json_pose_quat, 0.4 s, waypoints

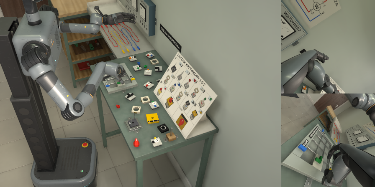R 467 77 59, 37 12 -92, -15 99 7, 18, tips 17 23 107, 26 70 109, 6 44 74, -13 40 66. L 498 270 361, 52 -84 13, -85 -53 -5, 96, tips 17 13 122, 29 -106 123, 6 -107 125, -18 -107 121. Camera 538 -1415 1292, 2 74 -67, 100 -4 -1
{"right": {"position": [0.467, 0.077, 0.059], "rotation": [0.193, -0.068, 0.978, 0.049], "gripper": 0.018, "thumb": [0.017, 0.023, 0.107], "index": [0.026, 0.070, 0.109], "middle": [0.006, 0.044, 0.074], "ring": [-0.013, 0.040, 0.066]}, "left": {"position": [0.498, 0.270, 0.361], "rotation": [0.351, 0.567, -0.334, 0.666], "gripper": 0.096, "thumb": [0.017, 0.013, 0.122], "index": [0.029, -0.106, 0.123], "middle": [0.006, -0.107, 0.125], "ring": [-0.018, -0.107, 0.121]}}

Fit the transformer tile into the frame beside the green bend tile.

{"right": {"position": [0.519, -0.053, 0.089], "rotation": [0.172, 0.042, 0.984, 0.031], "gripper": 0.019, "thumb": [0.016, 0.022, 0.108], "index": [0.026, 0.071, 0.109]}, "left": {"position": [0.498, 0.269, 0.361], "rotation": [0.351, 0.567, -0.335, 0.665]}}
